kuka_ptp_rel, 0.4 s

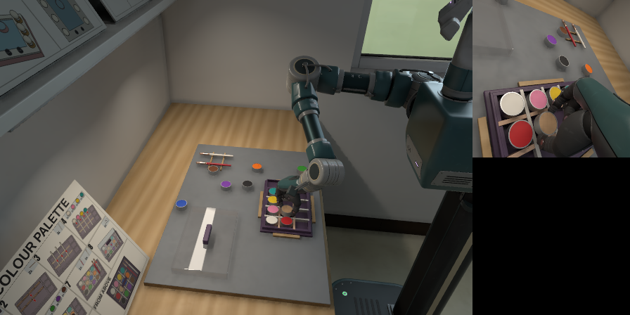R joints 94 8 -117 115 -114 98 -25, 417 20 51, -1 0 -100, 71 -70 0, 22, tips 14 21 124, 15 70 125, 6 45 62, -10 42 56, -22 41 51. Torso joints 631. Base. Camera 475 836 798, 10 -81 -57, -99 -13 1

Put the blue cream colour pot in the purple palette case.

PTP_REL {A1 4.06, A2 2.59, A3 1.39, A4 -0.35, A5 -0.37, A6 -2.80, A7 -9.26}
GRIP(25.6)
SET_thumb({thumb_x -0.1, thumb_y -2.2, thumb_z 0.0})
SET_index({index_x -0.1, index_y 4.3, index_z 0.0})
SET_middle({middle_x 0.0, middle_y -1.2, middle_z 5.7})
SET_ring({ring_x 0.5, ring_y -1.7, ring_z 4.1})
SET_little({little_x 0.1, little_y -2.1, little_z 4.1})
